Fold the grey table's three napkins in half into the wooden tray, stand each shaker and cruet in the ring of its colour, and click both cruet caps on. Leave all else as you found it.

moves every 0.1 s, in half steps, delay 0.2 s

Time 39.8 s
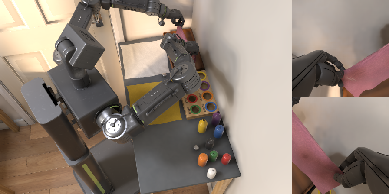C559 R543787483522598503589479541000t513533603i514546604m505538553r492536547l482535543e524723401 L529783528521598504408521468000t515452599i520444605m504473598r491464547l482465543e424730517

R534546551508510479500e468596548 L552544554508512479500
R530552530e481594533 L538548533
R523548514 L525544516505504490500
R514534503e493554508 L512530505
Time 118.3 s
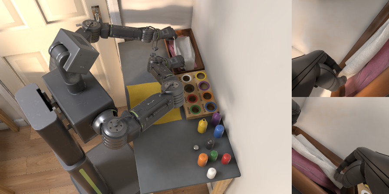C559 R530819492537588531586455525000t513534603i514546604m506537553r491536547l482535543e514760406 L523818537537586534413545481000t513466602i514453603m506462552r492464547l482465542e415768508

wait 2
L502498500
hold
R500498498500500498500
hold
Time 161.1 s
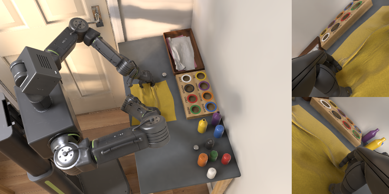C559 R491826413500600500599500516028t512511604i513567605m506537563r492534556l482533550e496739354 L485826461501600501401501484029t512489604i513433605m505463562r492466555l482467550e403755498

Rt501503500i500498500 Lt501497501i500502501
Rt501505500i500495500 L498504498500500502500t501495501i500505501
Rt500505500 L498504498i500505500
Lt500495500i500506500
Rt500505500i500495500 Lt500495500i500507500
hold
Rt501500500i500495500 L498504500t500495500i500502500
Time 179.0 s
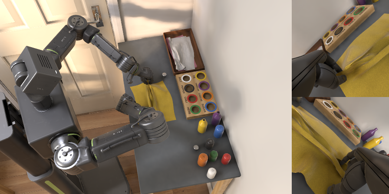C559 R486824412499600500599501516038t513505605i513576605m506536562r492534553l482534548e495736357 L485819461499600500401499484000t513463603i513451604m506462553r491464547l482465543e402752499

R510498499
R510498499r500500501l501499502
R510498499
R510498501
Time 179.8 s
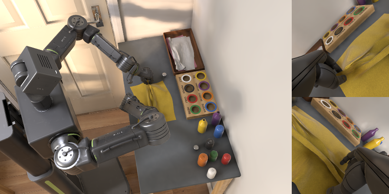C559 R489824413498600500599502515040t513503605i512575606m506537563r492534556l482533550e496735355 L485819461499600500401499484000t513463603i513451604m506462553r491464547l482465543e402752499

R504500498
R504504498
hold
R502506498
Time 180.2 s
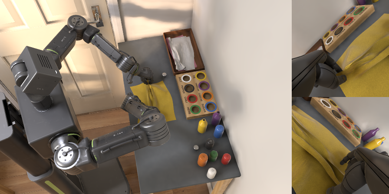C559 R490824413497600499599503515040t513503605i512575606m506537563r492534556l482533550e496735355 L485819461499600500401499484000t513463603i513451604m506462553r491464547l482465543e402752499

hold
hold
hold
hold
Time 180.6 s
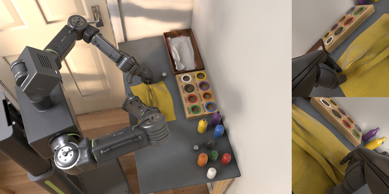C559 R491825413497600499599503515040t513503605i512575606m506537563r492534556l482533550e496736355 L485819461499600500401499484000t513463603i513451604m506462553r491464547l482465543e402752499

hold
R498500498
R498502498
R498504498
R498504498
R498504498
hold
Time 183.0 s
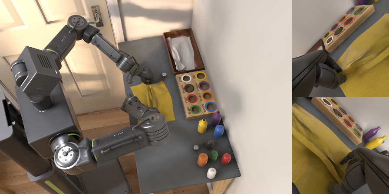C559 R489825413496600499599504515034t513510605i512577605m506537563r492534556l482533550e496737355 L485819461499600500401499484000t513463603i513451604m506462553r491464547l482465543e402752499

R492502495i501499500
R490502497500500504500t500502500
Rt500502500
R494502498t500502500
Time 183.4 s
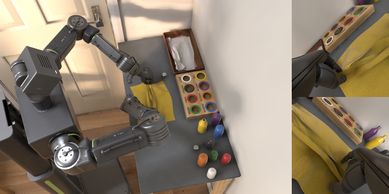C559 R488825413496600499599504515033t513513605i512581605m506537563r492534556l482533550e496737355 L485819461499600500401499484000t513463603i513451604m506462553r491464547l482465543e402752499

Rt500502500
Rt500502500
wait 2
Rt500501500
Rt500497500
Rt500502499i501489502m500500499r500500499l500500499
Rt500499500i501493501m499500500r500500499l500500499
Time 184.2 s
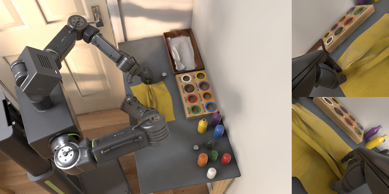C559 R487825413495600499599505515032t513516605i512583604m506537563r492534556l482533550e496737355 L485819461499600500401499484000t513463603i513451604m506462553r491464547l482465543e402752499

Rt500502500r499500500l500501500
Ri501496501r500500501l500500501
hold
Rt500502500m501500500
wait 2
Rt499502500r500500499
hold
Rt500502500
Rt500502500
Rt500502500
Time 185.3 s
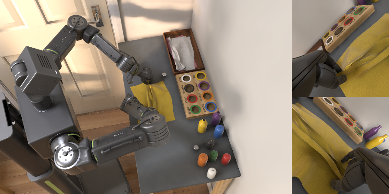C559 R487825413495600499599505515027t512520605i512583604m506537563r492534555l482533550e496737355 L485819461499600500401499484000t513463603i513451604m506462553r491464547l482465543e402752499

Rt500502500
Rt500502500
Rt500503500
Rt500503500
Rt500503500
hold
Rt500502500
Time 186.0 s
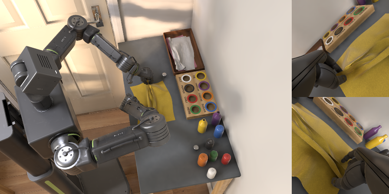C559 R487825413495600499599505515022t513525605i512583604m506537563r492534555l482533550e496737355 L485819461499600500401499484000t513463603i513451604m506462553r491464547l482465543e402752499

Rt500502500
Rt500503500
Rt500503500
Rt500503500
Rt500503500
Rt500503500
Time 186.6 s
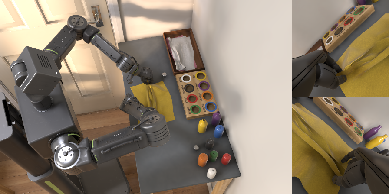C559 R487825413495600499599505515019t513529605i512583604m506537563r492534555l482533550e496737355 L485819461499600500401499484000t513463603i513451604m506462553r491464547l482465543e402752499

Rt500503500
Rt499504500
hold
Rt500504500
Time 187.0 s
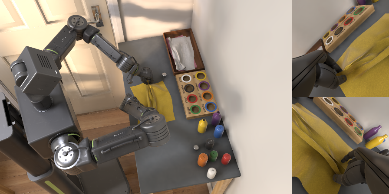C559 R487825413495600499599505515015t513532605i512583604m506537563r492534555l482533550e496737355 L485819461499600500401499484000t513463603i513451604m506462553r491464547l482465543e402752499

Rt500505500
Rt500505500
Rt500506499i500495501
Rt501510496i501485501m500500499r500500499l500500499
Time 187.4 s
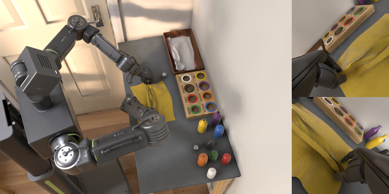C559 R487825413495600499599505515011t512536605i512583604m506537563r492534555l482533550e496737355 L485819461499600500401499484000t513463603i513451604m506462553r491464547l482465543e402752499

Rt502516493i502478501m500500497r500500497l501500498
Rt502517492i502474500
Rt501513495i502477500m500500497l501500498
Rt500508497m500500497r500500498l500500498
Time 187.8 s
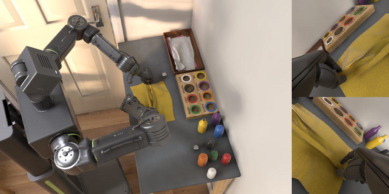C559 R488825413495600499599505515000t514548601i512576605m506537561r492534554l482533549e496737355 L485819461499600500401499484000t513463603i513451604m506462553r491464547l482465543e402752499

Ri501484498r500500498
Rt500505497i501485497m500500497r500500498l500500498
Ri501485497r500500498
Rr500500498l501501498
Rm500500498r500500498
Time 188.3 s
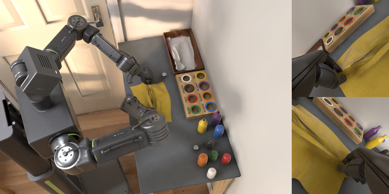C559 R488825413495600499599505515000t515553600i513564605m505539558r492534551l482533546e496737355 L485819461499600500401499484000t513463603i513451604m506462553r491464547l482465543e402752499

Rm500500498r500501498l500501498
hold
Rm500500498
Rr499501499l500501499
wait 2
R496496496500500500500r500501499 L498494498
R496486496 L498488498500500498500
R498472496500500496500 L498480498
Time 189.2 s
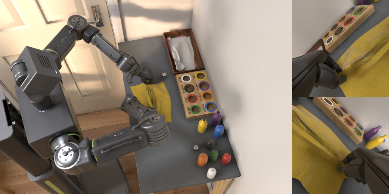C559 R488825413495600499599505515000t515553599i513564605m505540556r491535547l482535543e496737355 L485819461499600500401499484000t513463603i513451604m506462553r491464547l482465543e402752499

R500460496500500494500 L498472498500502496500
R502452496501498492500t500506497 L500466496
R502450496501498492500e496462496 L500464498502500496500
R502448498503498492500e492452501 L500462498502500494500
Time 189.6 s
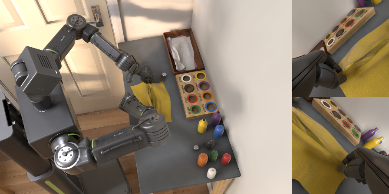C559 R487821412497600499599503515000t515552600i513563605m505540556r492536547l482535543e496735354 L485816461501600500401501485000t513463603i513451604m506462553r491464547l482465543e401751499

R502448498505496492500e488440503 L500462498504498494500
R504448498505496492500e488442499 L500458498505498492500
R504450498505496492500e491452493 L502456498507498492500
R506450498505496492500e493460487 L502454496507500492500
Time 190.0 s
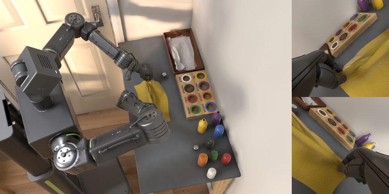C559 R488813412501600501599499517000t515552600i513563605m505540556r492536547l482535543e495728354 L485810461503600501401504484000t513463603i513451604m506462553r491464547l482465543e400749500

R506450498507496492500e489454491 L504456496506500494500
R506450498507496491500e482444497 L504454496506500494500
R506448498507496491500e482446495 L504452498505498492500
R506450498505494490500e485454489 L504450498505498492500
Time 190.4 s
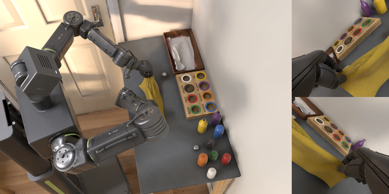C559 R489805413505600504598494519000t515552600i513563605m505540556r492536547l482535543e494720352 L486803461507600505402508484000t513463603i513451604m506462553r491464547l482465543e400746500

R508450499505494492500e489464481 L504448498505498492500
R506458498504496494500e489468485 L504456498504498494500
R506466498504498494500e489470491 L504466498504498496500
Re490478497 L502478498
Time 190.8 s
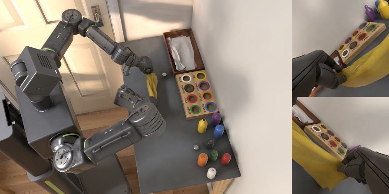C559 R491797413510599507597489522000t515552600i513563605m505540556r492536547l482535543e491712351 L487795461511599507402512483000t513463603i513451604m506462553r491464547l482465543e399744500

L500488498502500498500
hold
R498498498
hold
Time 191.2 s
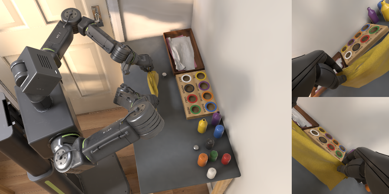C559 R492794413512599509597486522000t515552600i513563605m505540556r492536547l482535543e489708350 L487792462512599509402514483000t513463603i513451604m506462553r491464547l482465543e400742500

hold
hold
hold
hold
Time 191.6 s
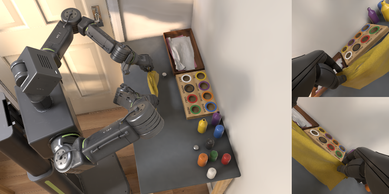C559 R491794413512599509597486522000t515552600i513563605m505540556r492536547l482535543e489708350 L487792462513599509402514483000t513463603i513451604m506462553r491464547l482465543e399742500

hold
hold
hold
hold
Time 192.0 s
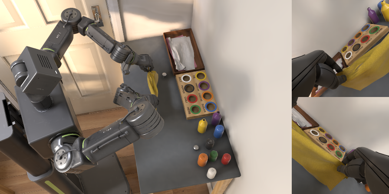C559 R491794413512599509597486522000t515552600i513563605m505540556r492536547l482535543e489708350 L487792462513599509402514483000t513463603i513451604m506462553r491464547l482465543e399742500

hold
B504500503
B514500510
B527500520
B538500528
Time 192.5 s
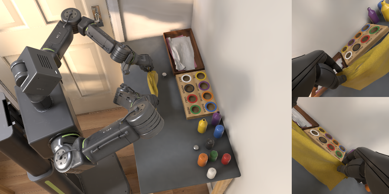C559 R491794413512599509597486522000t515552600i513563605m505540556r492536547l482535543e490708350 L487792462513599509403514483000t513463603i513451604m506462553r491464547l482465543e400742501

B545500533
B549501536
B549501536
B545500533
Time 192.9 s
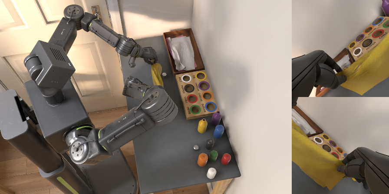C559 R501794427511599510595486529000t515552600i513563605m505540556r492536547l482535543e504708364 L494792475512599510404514476000t513463603i513451604m506462553r491464547l482465543e403742507

B536500527
B525500519
B513500510
hold
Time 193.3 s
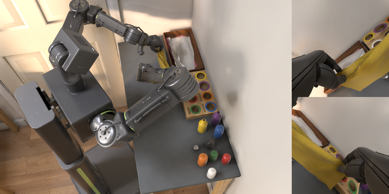C559 R513794447510599511591487538000t515552600i513563605m505540556r492536547l482535543e521707384 L500792494511599511407514467000t513463603i513451604m506462553r491464547l482465543e406742517

hold
hold
hold
hold
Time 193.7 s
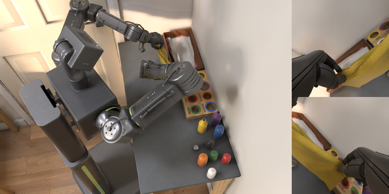C559 R513793450510599511591486540000t515552600i513563605m505540556r492536547l482535543e523707388 L500791497511599512407514465000t513463603i513451604m506462553r491464547l482465543e407742519

hold
hold
hold
hold
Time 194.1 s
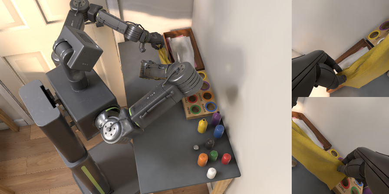C559 R514794450510599511591486540000t515552600i513563605m505540556r492536547l482535543e523708388 L501792497511599511407514465000t513463603i513451604m506462553r491464547l482465543e407742519

hold
hold
hold
hold
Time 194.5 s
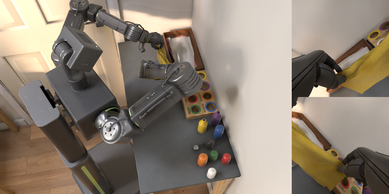C559 R514794450510599511591486540000t515552600i513563605m505540556r492536547l482535543e523708388 L500792497511599511407514465000t513463603i513451604m506462553r491464547l482465543e407742519

hold
hold
hold
hold
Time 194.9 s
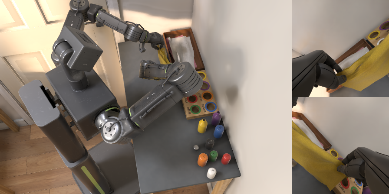C559 R514794450510599511591486540000t515552600i513563605m505540556r492536547l482535543e523708388 L501792497511599511407514465000t513463603i513451604m506462553r491464547l482465543e407742519

hold
hold
hold
hold
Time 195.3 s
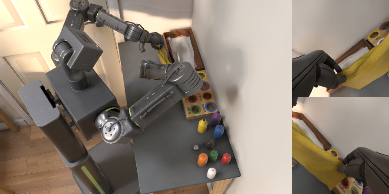C559 R514794450510599511591486540000t515552600i513563605m505540556r492536547l482535543e523708388 L501792497511599511407514465000t513463603i513451604m506462553r491464547l482465543e407742519

hold
hold
hold
hold
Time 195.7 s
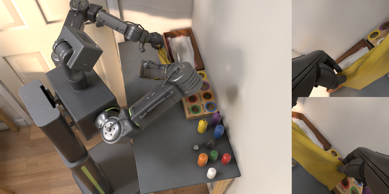C559 R514794450510599511591486540000t515552600i513563605m505540556r492536547l482535543e523708388 L501792497511599511407514465000t513463603i513451604m506462553r491464547l482465543e407742519

hold
hold
R507494513 L507494513
R516490529502502498500 L516490529502502498500
R530486553504504496500 L530484553504504496500
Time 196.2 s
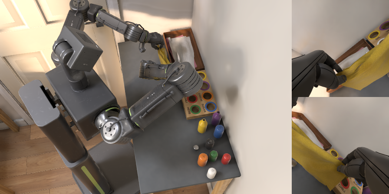C559 R514794450510599511591486540000t515552600i513563605m505540556r492536547l482535543e523708388 L501792497511599511407514465000t513463603i513451604m506462553r491464547l482465543e407742519

R541482569506504494500 L539480571506506494500
R548482580507504492500e487512533 L548478582506506494500
R550484584507504492500e485512537 L551478586506506494500
R552486582509506493500e485518541 L556482585507506492500
